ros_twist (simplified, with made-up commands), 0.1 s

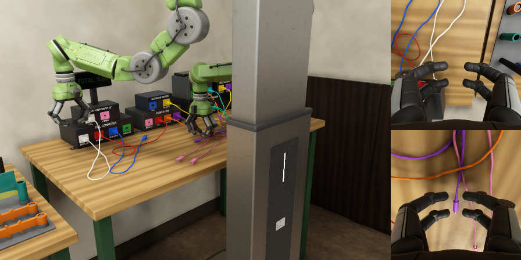R 274 -60 25, 0 0 -100, -98 -19 -1, 23, tips 19 -20 131, 18 19 131, -18 19 131, -18 -20 131. L 403 415 145, 0 0 -100, 0 100 0, 27, tips 18 21 131, 18 -21 131, -18 -21 131, -18 21 131. Base. Camera -724 810 477, 73 -61 -31, -65 -76 -2

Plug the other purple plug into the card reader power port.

right_twist: {linear: {x: -0.003, y: 0.004, z: -0.088}, angular: {x: 0.05, y: 0.02, z: 0.03}}
right_gripper: {position: 0.006}
right_thumb: {thumb_x: 0.000, thumb_y: 0.065, thumb_z: -0.020}
right_index: {index_x: 0.000, index_y: -0.094, index_z: -0.040}
right_middle: {middle_x: 0.000, middle_y: -0.093, middle_z: -0.040}
right_ring: {ring_x: 0.000, ring_y: 0.093, ring_z: -0.040}
left_twist: {linear: {x: 0.000, y: 0.000, z: 0.000}, angular: {x: 0.00, y: 0.00, z: 0.00}}
left_gripper: {position: 0.027}
left_thumb: {thumb_x: 0.000, thumb_y: 0.000, thumb_z: 0.000}
left_index: {index_x: 0.000, index_y: 0.000, index_z: 0.000}
left_middle: {middle_x: 0.000, middle_y: 0.000, middle_z: 0.000}
left_ring: {ring_x: 0.000, ring_y: 0.000, ring_z: 0.000}
cmd_vel: {linear: {x: 0.000, y: 0.000}, angular: {z: 0.00}}
